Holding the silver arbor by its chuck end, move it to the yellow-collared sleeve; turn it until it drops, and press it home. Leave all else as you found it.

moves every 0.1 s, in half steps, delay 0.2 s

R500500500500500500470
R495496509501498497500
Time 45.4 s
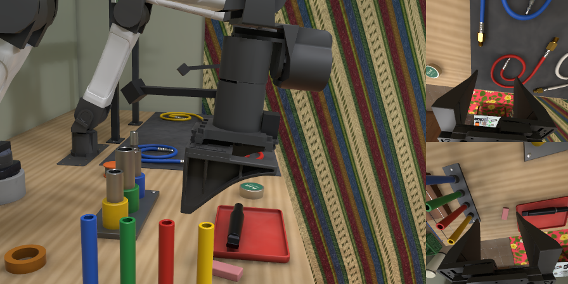C515 R494554379499600500506500600075 L505555508499600499506501600075

R488490521500496496500
R477482540500492491500
R467470560500488487500
R459460575501484484500
R454456584502482481500
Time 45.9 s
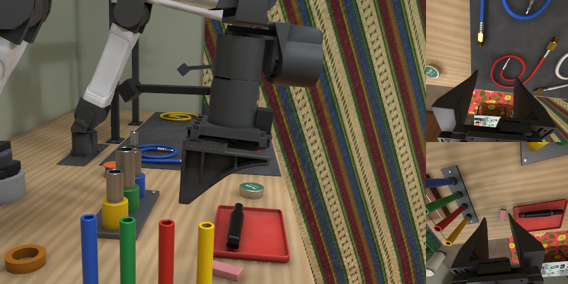C515 R492553383501600501504499600045 L505555508499600499506501600075

R451456588504482480500
R450460589504482480500
R451460591503480479500
R453460596504480476500
R452468599505480478500
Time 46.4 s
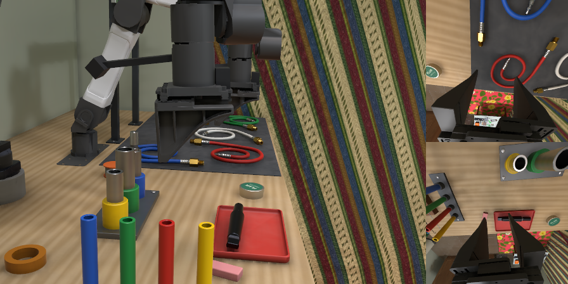C515 R483544402513599504490498599045 L505555508499600499506501600075

R447480597504480480500
R444500596501480484500
R443516594498478487500
R448514599499480485500
R455502604502480481500
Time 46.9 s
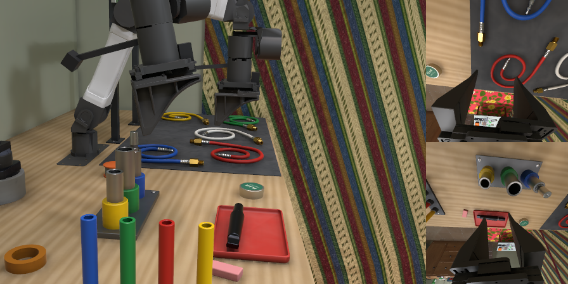C515 R473540423526596508475498597045 L505555508499600499506501600075

R463500593503484483500
R472500576505486487500
R482500551
hold
R499498516
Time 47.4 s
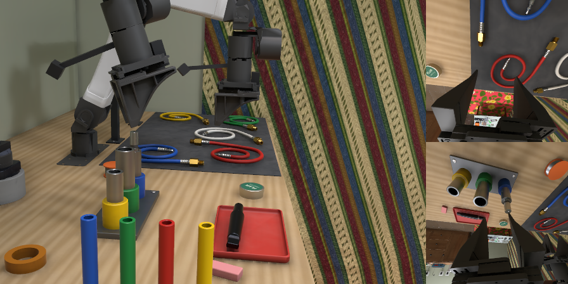C515 R464541441534593514463500593045 L505555508499600499506501600075

hold
R504498509501500497500
hold
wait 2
R502506508503502496500
R500514509505502496500
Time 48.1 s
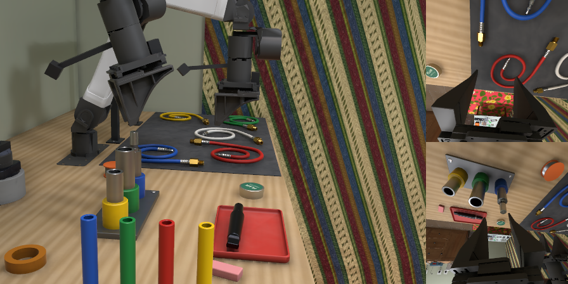C515 R463540443535593515462500592045 L505555508499600499506501600075

R502528513507504497500
R502538514507506497500
R505540515
R509540514505504497500
R508532507
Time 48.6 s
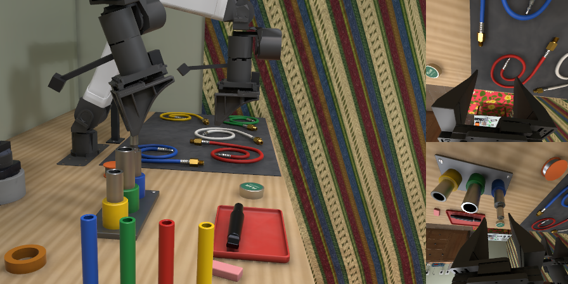C515 R464546445537592516464498593045 L505555508499600499506501600075

R506526504
hold
hold
hold
hold
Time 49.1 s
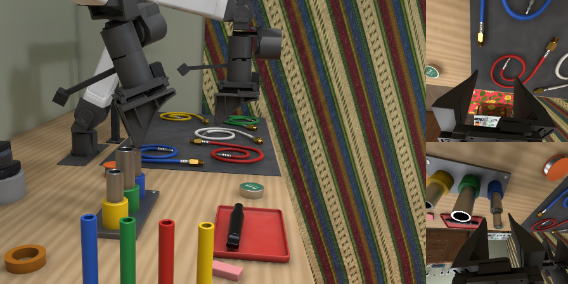C515 R465551447538591518465496594045 L505555508499600499506501600075

hold
R500498500500502500500
R498488501502502499500
R498484501
R497480504504502498500
R500480504505502497500
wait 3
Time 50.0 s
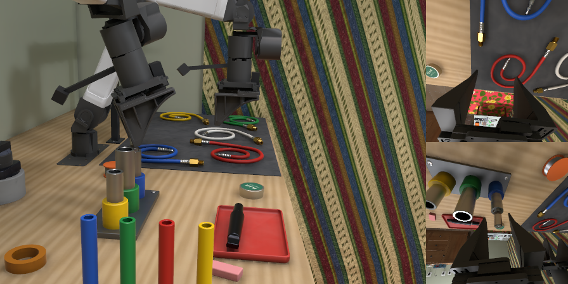C515 R464550446538591518466496594045 L505555508499600499506501600075

hold
R500484504505502497460
R500484504505502497460
R500484504505500497462
hold
hold
R501484502503500496500
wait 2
R509454509511500490500
R515426517516500488500
R511414514513500489500
R507402510508500494500
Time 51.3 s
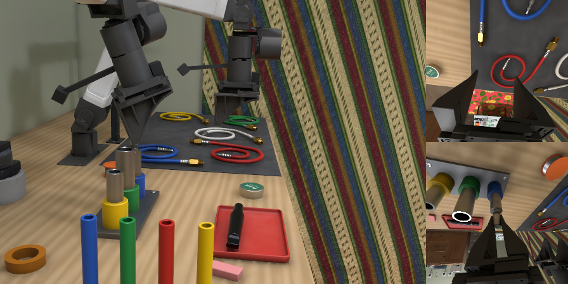C515 R464550447538591518466495594014 L505555508499600499506501600075

R504378505508500494500
R503356496511500490500
R504372485507506492500
R500402469504514494500
R497428448501524497500
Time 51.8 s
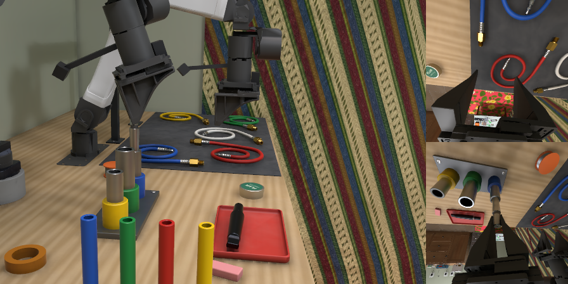C515 R465538447536592517468495595014 L505555508499600499506501600075

R496450428501532497500
R501464415504538498500
R503472410506540495500
R505486409506542495500
R505498413505540496500
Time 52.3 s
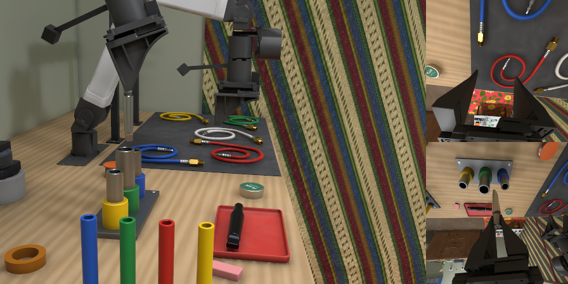C515 R464525436539592511484495599014 L505555508499600499506501600075

R504512425505538496500
R503520437505536497500
R503520452505528497500
R503512465505522496500
R504504480
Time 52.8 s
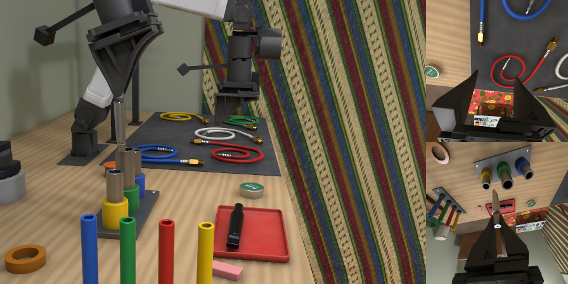C515 R464526419541591501512494599014 L505555508499600499506501600075

hold
hold
hold
R507492497
hold
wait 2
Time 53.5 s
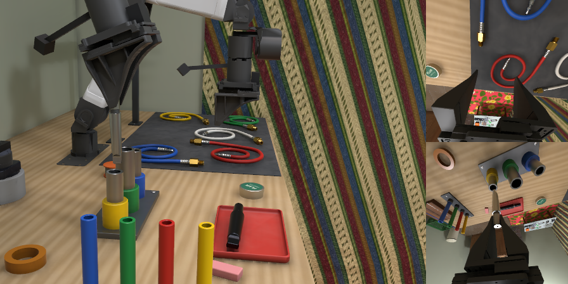C515 R464529415540591498520494598014 L505555508499600499506501600075

R504496498503500501500
R504498498503498505500
R501502497503498505500
R502504499
R503510501502500499500
R503520501
R502528499
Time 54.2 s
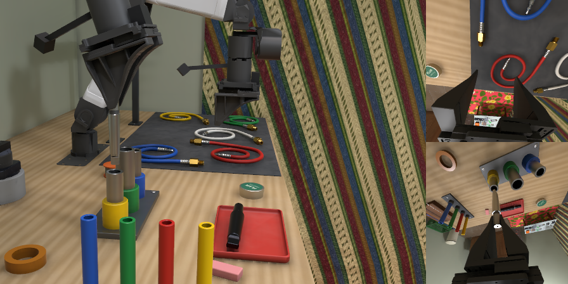C515 R463529415538593499519493598014 L505555508499600499506501600075

R502526499
R502514499
hold
hold
hold
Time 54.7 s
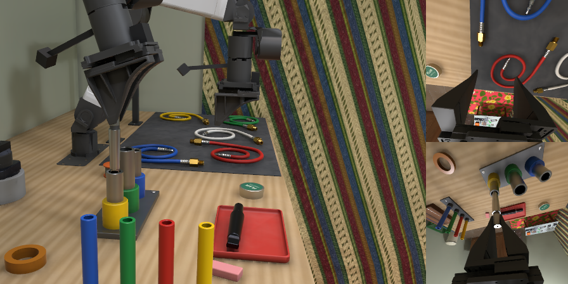C515 R463535415537593498519494598014 L505555508499600499506501600075

R501522497504512498500
R500550496502526499500
R501570497500534500500
R504568503500536500500
R503554501498536501500
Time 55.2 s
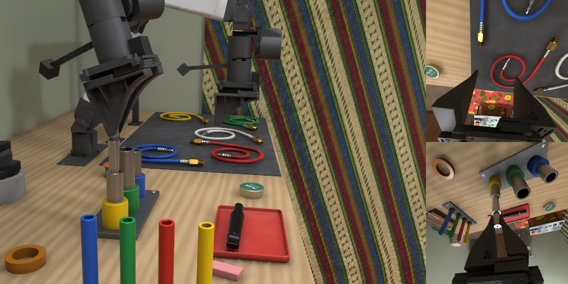C515 R463541415536593495528495596014 L505555508499600499506501600075

R501542497496532502500
R501528497498508501500
R498522496500480500500
R498520496497462499500
R499522498498456501500
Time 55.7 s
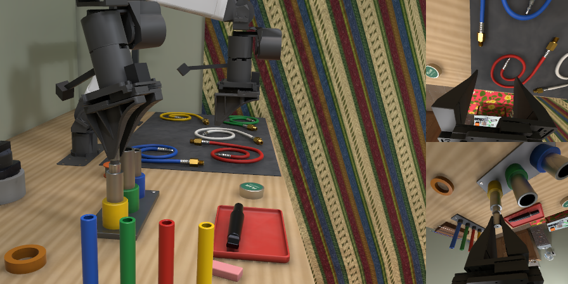C515 R463549415534594490544494589014 L505555508499600499506501600075

R499522498496454502500
R498522496495454503500
R498522496495454503500
R498522496495454503500
R498522496495454503500
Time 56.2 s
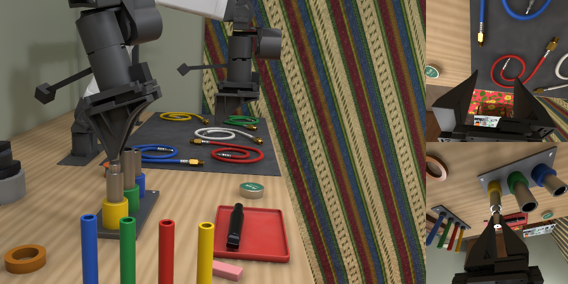C515 R463549415538593501513493599014 L505555508499600499506501600075

R496522497495456503500
R496522497495470503500
hold
hold
R496528495495482507500
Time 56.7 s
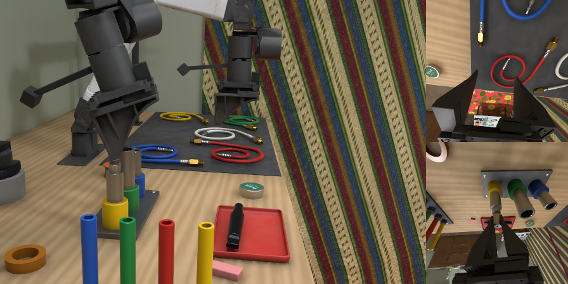C515 R463549415538592511484495599014 L505555508499600499506501600075

R493530495493468508500
R493528495494456505500
R493524495495454503500
R493522495495454503500
R493524495494454505500
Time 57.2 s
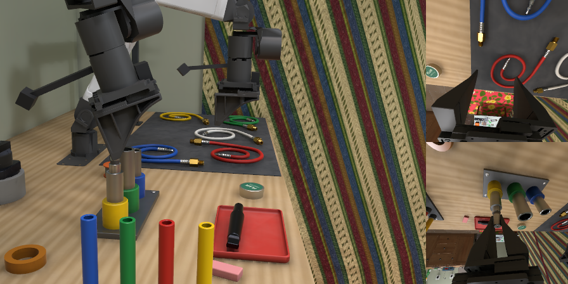C515 R463549415536592517465496594014 L505555508499600499506501600075

R492524493494454505500
R492524493494452505500
R490524494494452505500
R490524494492454506500
R490526494492468506500
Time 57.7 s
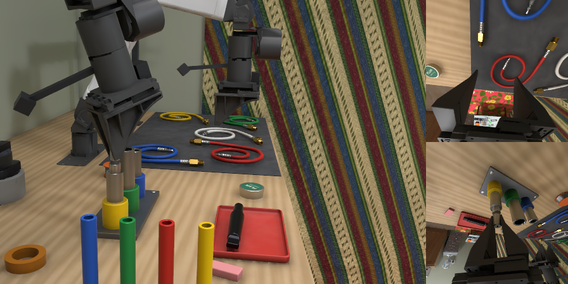C515 R463549415530591527436498577014 L505555508499600499506501600075

hold
R491524491
hold
R491526491494496510500
R489530492492484511500
R489534492490468511500
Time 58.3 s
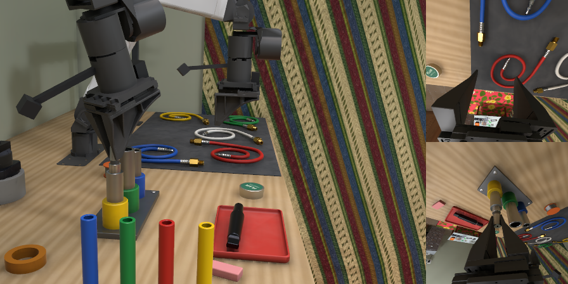C515 R463549415527591531424500565014 L505555508499600499506501600075

R492532493489458510500
R494528496490454507500
R496526495492454506500
R496526495492452506500
R496526495492452506500
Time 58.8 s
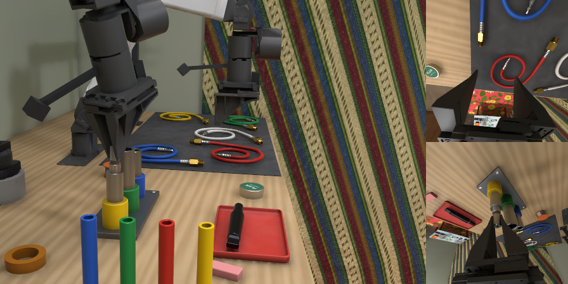C515 R463549415520591535412501548014 L505555508499600499506501600075

R496526495492452506500
R496526495492452506500
R496526495492456506500
R496526495492468506500
hold
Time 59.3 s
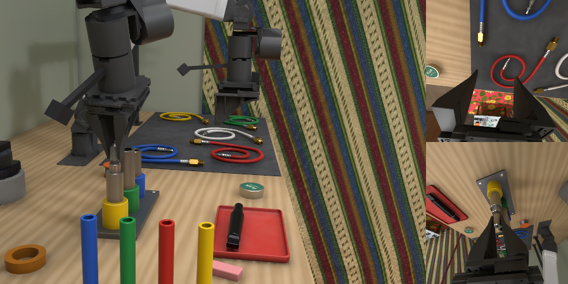C515 R463549415509592539401503515014 L505555508499600499506501600075

hold
R497524495493482508500
R498524496494468505500
R498524496494458505500
R498520496494456505500
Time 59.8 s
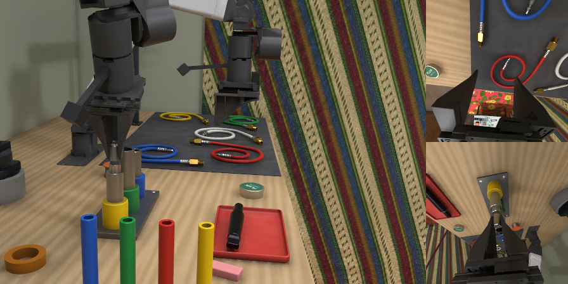C515 R463549415504592539400504499014 L505555508499600499506501600075

R498516496495452504500
R498516496495452503500
R499516498495452503500
R499514498495452503500
R499514498495452504500
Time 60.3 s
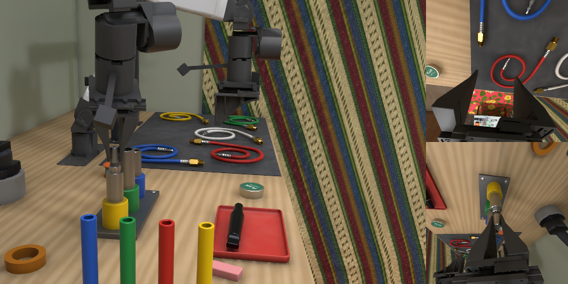C515 R463550415493593536405505468014 L505555508499600499506501600075

R500514496495454504500
R501514497495468504500
hold
R501514497497492504500
R501514497497494504500
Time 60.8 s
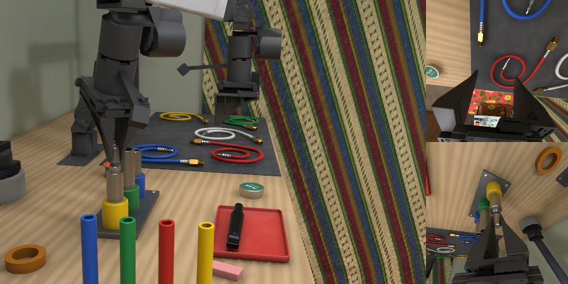C515 R463550415483594531420505440015 L505555508499600499506501600075

hold
hold
R495532489490502507500
R488552479484506512500
R481576465474506519500
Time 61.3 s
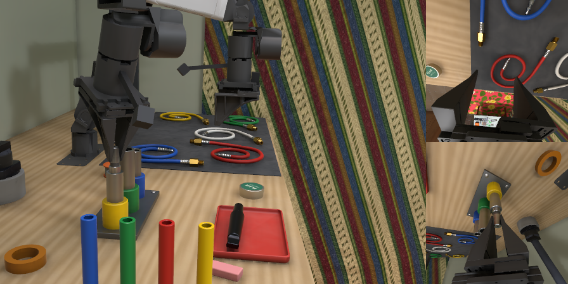C515 R463550415482594530421505438014 L505555508499600499506501600075

R473590453465504524500
R471590450463502525500
R475586452465504524500
R483562466475504517500
R489536481486504509500
R493518490494504505500
R497498499500504500500
R501482506506502495500
R503470512510504493500
R503468512512502492500
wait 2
R499484507507502497530
R496498502502500499500
R496500502
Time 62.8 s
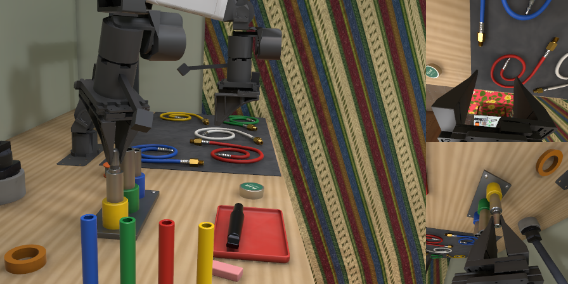C515 R463551415483594531421506439014 L505555508499600499506501600075

R498498501
R497488499502504499500
R496474500502508499500
R495456498502514499500
R496440495504518498500
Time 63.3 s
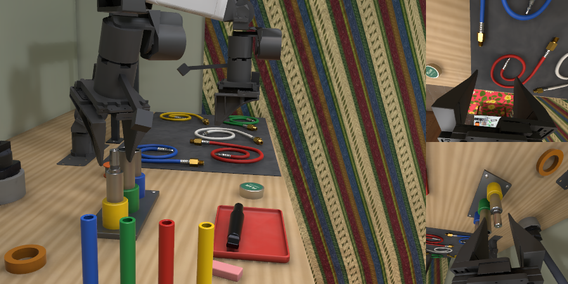C515 R463551415483594531420506440044 L505555508499600499506501600075

R490430489504520498500
R482428482503520496500
R481438480501518497500
R484450481501514497500
R490468489
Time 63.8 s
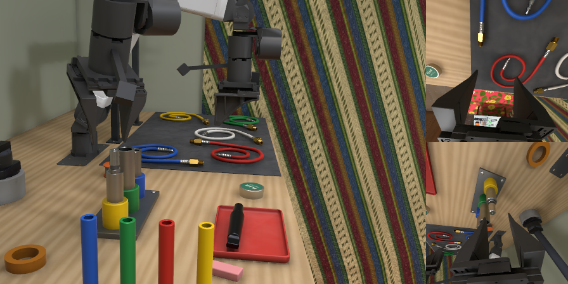C515 R461541414486593533414505450044 L505555508499600499506501600075

hold
hold
hold
hold
hold
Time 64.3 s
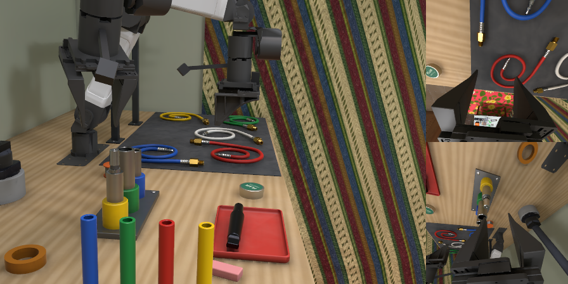C515 R458536411488593533411505454044 L505555508499600499506501600075

hold
hold
hold
hold
hold
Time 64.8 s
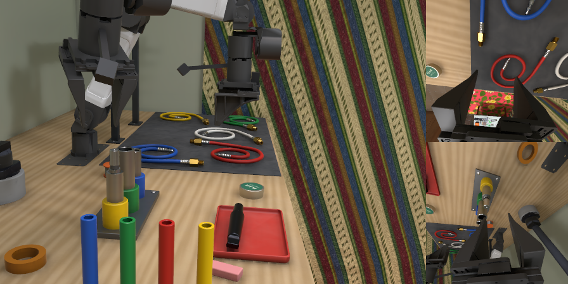C515 R458536411488593533411505454044 L505555508499600499506501600075

hold
hold
hold
R501490497
done
